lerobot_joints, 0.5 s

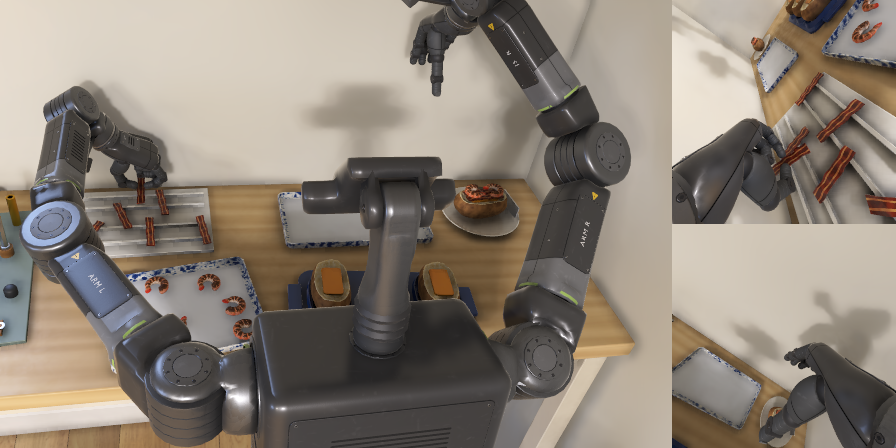R joints 133 32 -74 70 -98 103 -143, 560 -201 1227, 0 0 -100, 100 0 0, 96, tips 15 -12 123, 21 106 124, 4 106 125, -13 107 122, -28 104 102. L joints 99 35 -75 37 114 -86 -91, 667 307 913, 23 1 -97, -1 100 1, 3, tips 18 -33 107, 18 -58 108, 7 -44 68, -10 -41 60, -21 -41 54. Torso joints 186. Base. Camera -430 213 1732, 74 -22 -63, -19 -98 11
{"right_j1.pos": 132.9, "right_j2.pos": 31.5, "right_j3.pos": -73.6, "right_j4.pos": 69.7, "right_j5.pos": -97.8, "right_j6.pos": 102.8, "right_j7.pos": -143.1, "right_grip.pos": 100, "right_thumb_x.pos": 14.9, "right_thumb_y.pos": -12.0, "right_thumb_z.pos": 123.1, "right_index_x.pos": 21.1, "right_index_y.pos": 105.6, "right_index_z.pos": 124.2, "right_middle_x.pos": 3.9, "right_middle_y.pos": 106.3, "right_middle_z.pos": 125.3, "right_ring_x.pos": -12.5, "right_ring_y.pos": 106.7, "right_ring_z.pos": 121.6, "right_little_x.pos": -28.1, "right_little_y.pos": 104.4, "right_little_z.pos": 102.2, "left_j1.pos": 99.5, "left_j2.pos": 35.1, "left_j3.pos": -75.1, "left_j4.pos": 37.2, "left_j5.pos": 114.4, "left_j6.pos": -86.0, "left_j7.pos": -91.1, "left_grip.pos": 3, "left_thumb_x.pos": 17.5, "left_thumb_y.pos": -33.0, "left_thumb_z.pos": 106.7, "left_index_x.pos": 18.2, "left_index_y.pos": -58.4, "left_index_z.pos": 108.2, "left_middle_x.pos": 6.5, "left_middle_y.pos": -43.5, "left_middle_z.pos": 67.9, "left_ring_x.pos": -9.7, "left_ring_y.pos": -40.8, "left_ring_z.pos": 60.0, "left_little_x.pos": -21.4, "left_little_y.pos": -40.5, "left_little_z.pos": 54.4, "t1.pos": 185.8, "forward.pos": 0.0, "left.pos": 0.0, "turn_left.pos": 0.0}

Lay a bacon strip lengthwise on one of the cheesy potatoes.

{"right_j1.pos": 132.9, "right_j2.pos": 31.6, "right_j3.pos": -73.6, "right_j4.pos": 69.7, "right_j5.pos": -97.8, "right_j6.pos": 102.8, "right_j7.pos": -143.1, "right_grip.pos": 100, "right_thumb_x.pos": 14.9, "right_thumb_y.pos": -12.0, "right_thumb_z.pos": 123.1, "right_index_x.pos": 21.1, "right_index_y.pos": 105.6, "right_index_z.pos": 124.3, "right_middle_x.pos": 3.9, "right_middle_y.pos": 106.3, "right_middle_z.pos": 125.3, "right_ring_x.pos": -12.6, "right_ring_y.pos": 106.7, "right_ring_z.pos": 121.6, "right_little_x.pos": -28.2, "right_little_y.pos": 104.3, "right_little_z.pos": 102.2, "left_j1.pos": 99.5, "left_j2.pos": 37.3, "left_j3.pos": -74.8, "left_j4.pos": 44.2, "left_j5.pos": 114.3, "left_j6.pos": -84.6, "left_j7.pos": -86.5, "left_grip.pos": 0, "left_thumb_x.pos": 17.1, "left_thumb_y.pos": -34.9, "left_thumb_z.pos": 105.5, "left_index_x.pos": 19.3, "left_index_y.pos": -54.8, "left_index_z.pos": 106.3, "left_middle_x.pos": 6.5, "left_middle_y.pos": -43.6, "left_middle_z.pos": 68.1, "left_ring_x.pos": -9.8, "left_ring_y.pos": -41.0, "left_ring_z.pos": 59.8, "left_little_x.pos": -20.6, "left_little_y.pos": -40.2, "left_little_z.pos": 53.8, "t1.pos": 185.8, "forward.pos": 0.0, "left.pos": 0.0, "turn_left.pos": 0.0}
